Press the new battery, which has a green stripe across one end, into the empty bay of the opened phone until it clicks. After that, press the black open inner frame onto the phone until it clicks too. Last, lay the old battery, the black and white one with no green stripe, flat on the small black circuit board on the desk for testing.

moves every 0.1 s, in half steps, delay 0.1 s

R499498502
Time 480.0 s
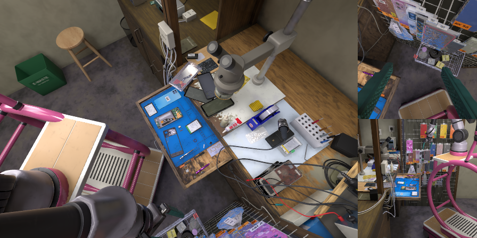C567 R483635221535590474433504426080e428486240

hold
R499504506501498503500
R498512515501496505500
R498520527502494508500
R497528537506492510500
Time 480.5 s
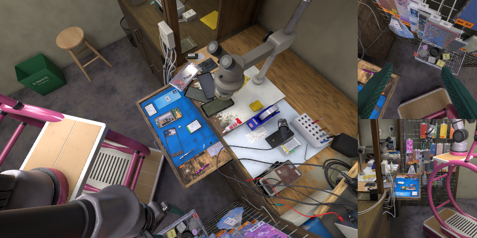C567 R483637224532592476435502424080e430487241

R496536546508488514500
R498544556509486517500e541526526
R499550571511482518500
R500556581513480517500
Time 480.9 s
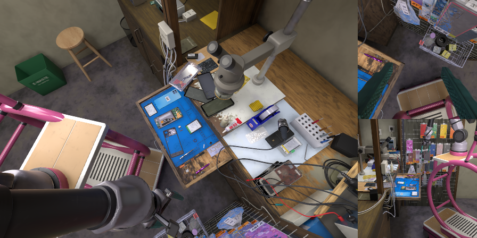C567 R483645233525595483441500419080e436491245

R502558589514478515500
R505562600515476513500e553550560
R507564608515474511500e550556570
R512566611517472507500e546560580
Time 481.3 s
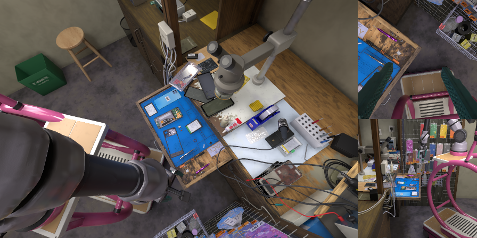C567 R484658252516599496455503411080e447500256

R515568615518470501500e541566586
R522568614517470494500e533570591
R525566613513468489500e523572596
R528564611511468485500e513576602
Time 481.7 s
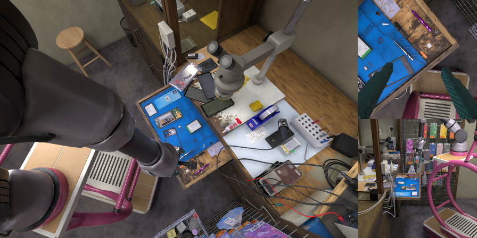C567 R488674278515598511478514404080e456517278

R530562608509466480500e505580604
R534560601508466474500e496582604
R534556593505468471500e488582601
R534550584502468469500e479580596
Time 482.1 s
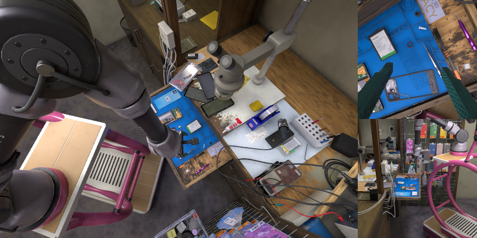C567 R495687299527594521504521402080e456534298

R534544577498470467500e473576591
R531538571497470466500e468574583
R527530562497472466500e464568574
R523524552494476466500e465562565
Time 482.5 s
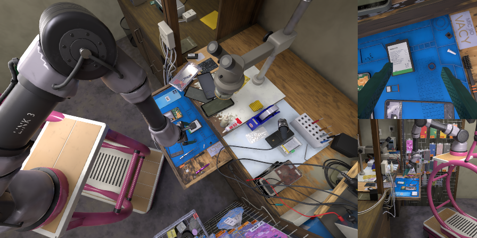C567 R501696314542587527529515406080e450548315

R521518544493478468500e465556556
R517514538494482474500e469548547
R513508530494486478500e472540537
R509504521496490484500e478530526
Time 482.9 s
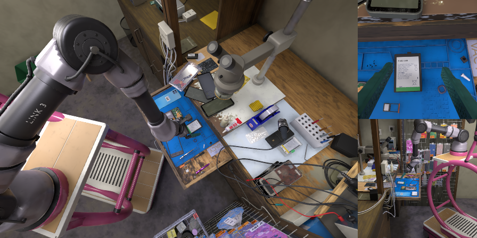C567 R505700323554579530544504410080e444558324

R505502515496492486500e485520519
R503500506e492512509
hold
hold
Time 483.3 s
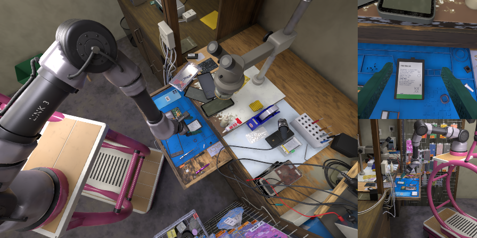C567 R506700325557576531547500412080e442561327

R498498499
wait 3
R498496499
hold
R498496499
hold
hold
R495510504500496500490
R492522509499494502500
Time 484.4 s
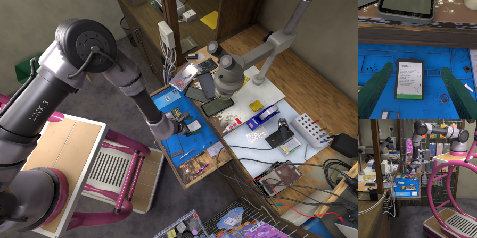C567 R506701325557576531548500412080e442562327

R489530512499492502500
R490530513499494502500
R493530508500496500500
R496528502
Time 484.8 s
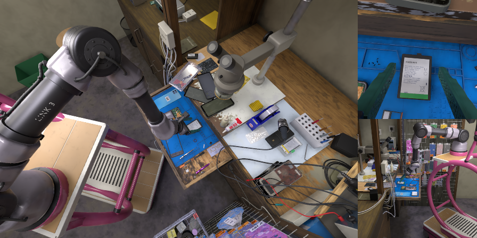C567 R504707327555577533551500414070e442568328

R498522499
R498514499
R498508499
hold
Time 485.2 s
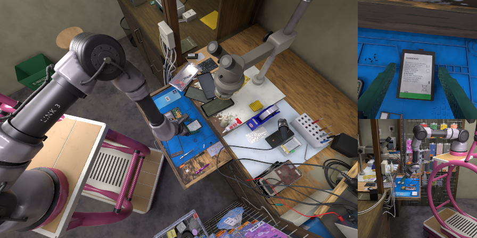C567 R504711327555577533551500414070e443572328

hold
R498496499500500500478
hold
hold
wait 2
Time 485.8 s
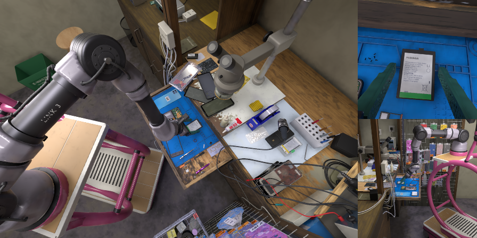C567 R504711327555577533551500414067e443572328

hold
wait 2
R497484501
R489470503
R466464511499500502500
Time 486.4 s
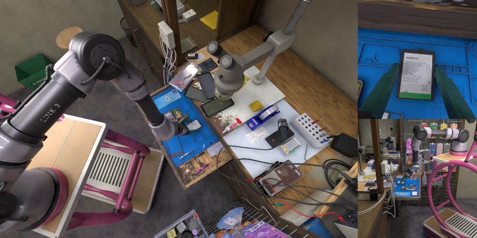C567 R504709328555577533551500414059e442569328

R439470518498502503500
R415476527498504503500e439468534
R400486533498506503500e428478541
R395496534498506503500e419488544
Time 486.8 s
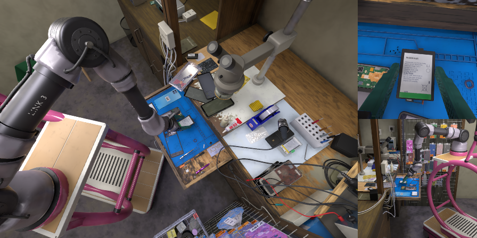C567 R488704332554579531549501413059e431562335

R395506534496504502500e415496543
R407510529496504502500e423502537
R422510524498504503500e435504529
R444508516
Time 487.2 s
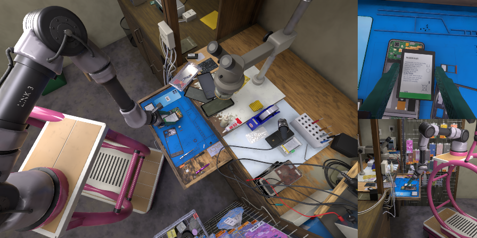C567 R471706338553580528547500412059e418562341

R462504510499502502500
R481500505
hold
hold
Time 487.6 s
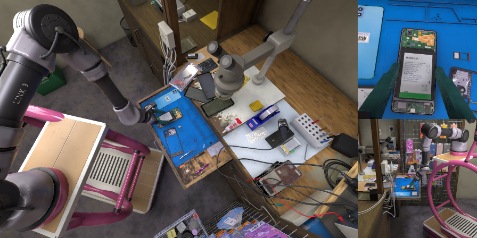C567 R464707340552581527546500411059e410563344

R500508500
R501518503
R501518503
R499510502500500500510
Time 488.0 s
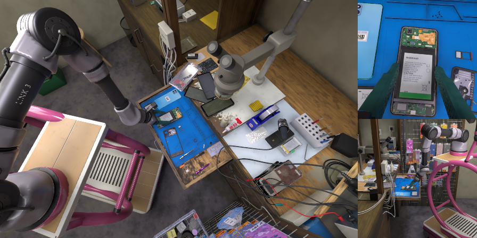C567 R465710341552581527546500411059e410566344

R498504499500500500508
hold
hold
hold
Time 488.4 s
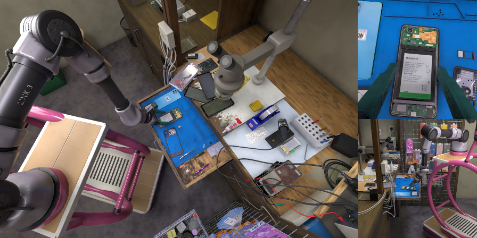C567 R464710341552581527546500411069e410566345

hold
hold
hold
R500492500501500498500
R500488500501500498463
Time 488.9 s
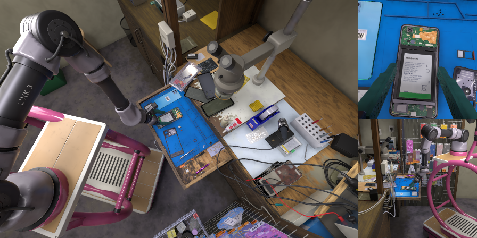C567 R465710341553581527546500411067e410566345

R500490500
hold
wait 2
R498504499
R498512499
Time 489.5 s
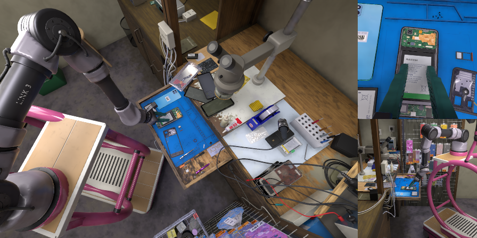C567 R465709341553581527546500411030e410566345

R498514499
R498512499
R498512499
hold
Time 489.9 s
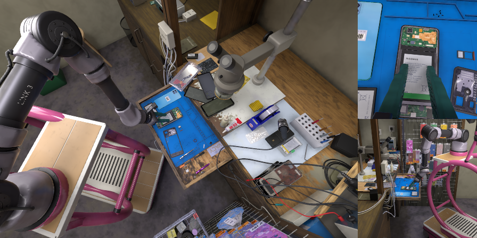C567 R465711341553580527546500411030e410568345

hold
R499494497500496500540
R501478494500492500540
R506470485500482500540e538472483
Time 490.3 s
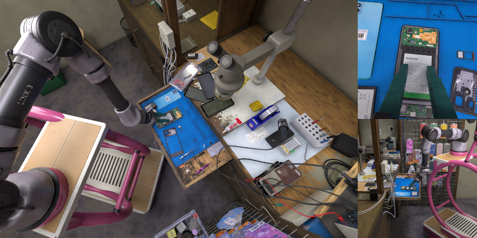C567 R465710340553580528547500412030e409567345

R507472476500470500540
R508480470500464500517
R507484472500460500500
R508490470502460501500
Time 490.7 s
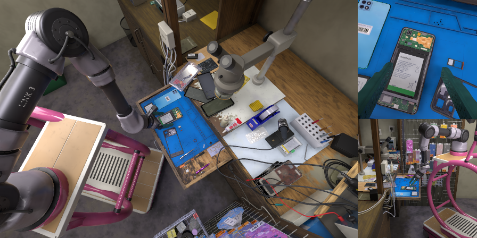C567 R467705335545580540567499426080e421563340

R507492467502460501500
R506494469502458501500
R506494469500458500500
R507494467500460500500
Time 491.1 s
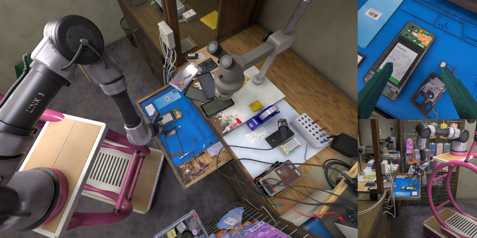C567 R468704330533580550584500446080e430565336

R507494467500460500500
R507496467502460501500
R507496467502460501500
R507496467500458500500
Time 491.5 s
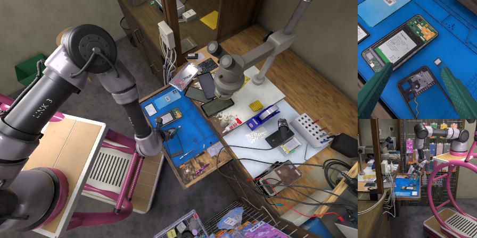C567 R470703322515580558597500475080e441569329

R506496466500458500500
R506498466500460500500
R507496465500460500500
R507496465500460500500
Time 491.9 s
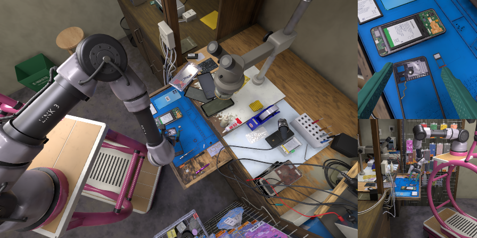C567 R471703315498580560600500504080e446573326

R506498466502460501500
R504498470502466501500
R503498474500470500500
R502498480500478500500
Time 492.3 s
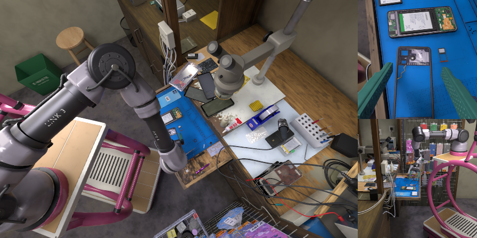C567 R473703309482579558596500529080e450577323

R501498487500486500500
R500498493
hold
hold
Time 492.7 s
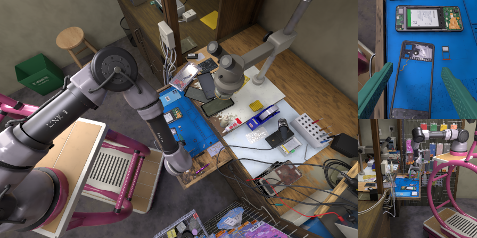C567 R473703307479579557594500535080e451578322

hold
R495518504501504498500
R491536508501506498500
R490542506
R496532502500502500500e499532502
R498524499
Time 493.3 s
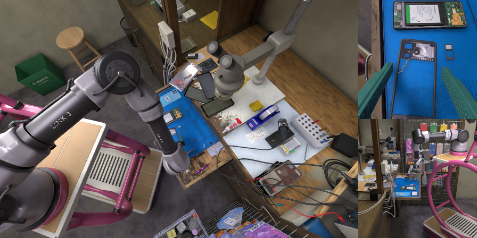C567 R472710308481579558595500532080e451584322

R500514500
R498506499
hold
R498502499500500500484
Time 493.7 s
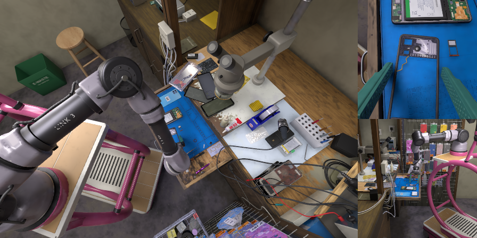C567 R472712308480579558595500532080e451586322

hold
hold
hold
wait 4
R497486501
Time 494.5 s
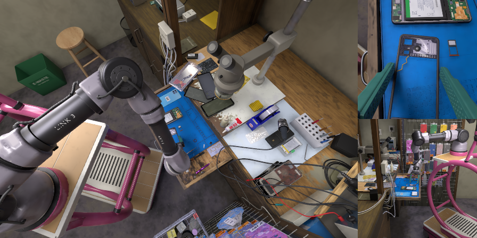C567 R472712308480579558595500532075e451586322

R498470503498504499500
R499462513500514500500
R498466524500524500500
R498474531502534501500
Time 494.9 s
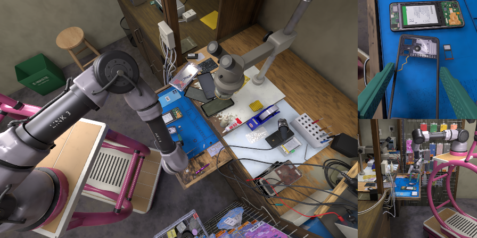C567 R472706311486579559597500523075e450579323

R498480536501538498500
R498488536501540498500
R495492536500540500500
R498494536500542500500e473476519
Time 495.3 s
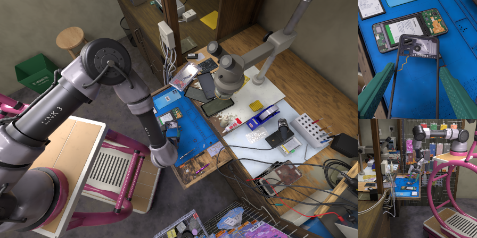C567 R471704318503579561600500495075e446572325

R498496536500542500500e468480523
R495498536500540500500
R496500535500540500500
R496500535500540500500
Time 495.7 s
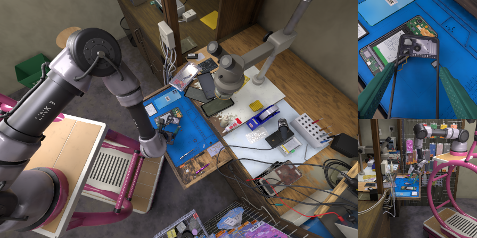C567 R471704325518579559596500470075e441569329

R497500533501542498500
R495502532499540497500
R495502532498540499500
R494502534500540500500
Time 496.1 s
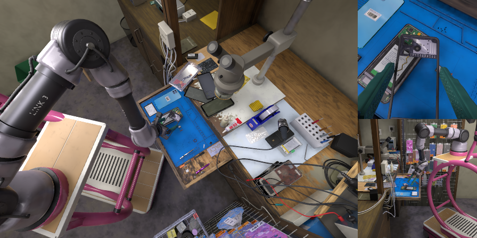C567 R471705332536579550581500441075e431565335

R494504534500542500500
R495504532500542500500
R495504532500540500500
R497504526498536499500
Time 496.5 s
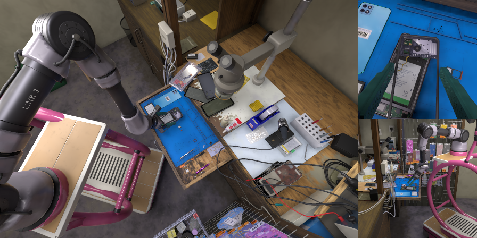C567 R470706339548579537561501420075e420564340

R494504522498530499500
R495502516500520500500
R497500510501514498500
hold
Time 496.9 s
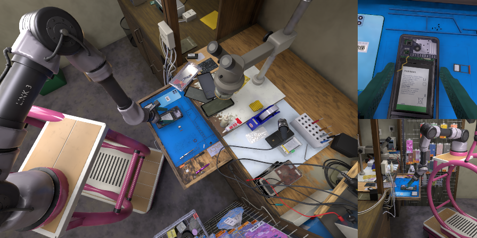C567 R470707343554579529548500412075e413564343

R497498501
R500498500500500500500
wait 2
R498506499
R498514499
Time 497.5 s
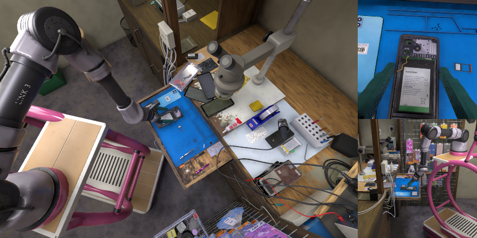C567 R469707343555579528546500411075e411565344

R498516499
R498512499
R498512499
R498512499
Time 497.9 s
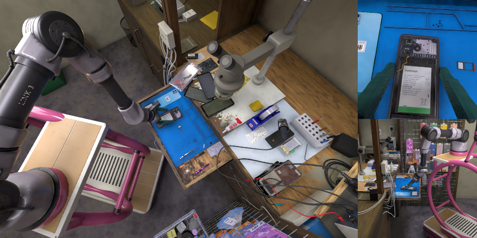C567 R469710343555579528546500411075e411568345

R498518499e510516499
R498522499e513518498
Re510516499
R498520499
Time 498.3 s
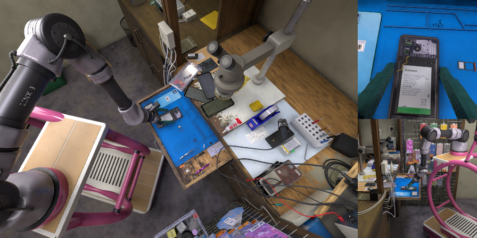C567 R469711343556578529546500411075e411569345

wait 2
R498510499
R498500499498500503510
R498498499
hold
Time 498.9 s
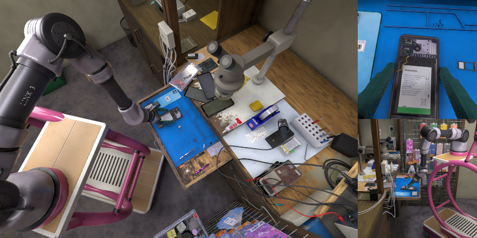C567 R469711343555578528546500411075e411568344

hold
hold
hold
R498486499500498500500
R495476501500494500490
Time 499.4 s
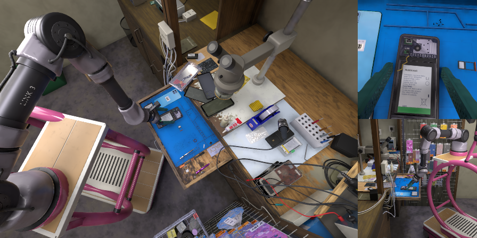C567 R469710343555579528546500411080e412567344

R490474506500486500500
R485480510500476500500
R481482512503468499500
R477486512503464499500
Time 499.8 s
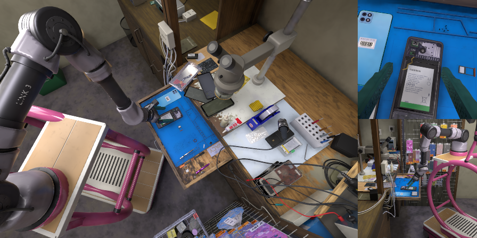C567 R467706345550579536559500419070e414563343

R474490513503462499500
R472492512502460501500
R474494513502460501500
R474494513503460499500
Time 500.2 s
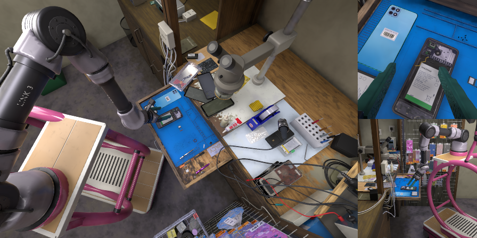C567 R462704347540578548577501436070e416563342

R472494512501462498500e521502491
R473494510500462500500e521500491
R474494513502462501500
R472496512502460501500
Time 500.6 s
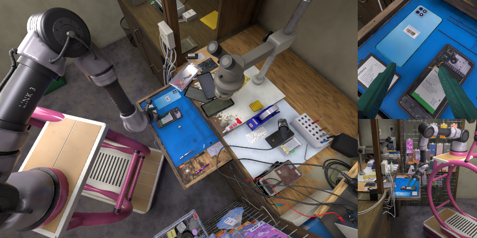C567 R456703350523578558593501462070e421563340

R473496510503460499500
R473494510503462499500
R473494510502462501500
R472496512502462501500
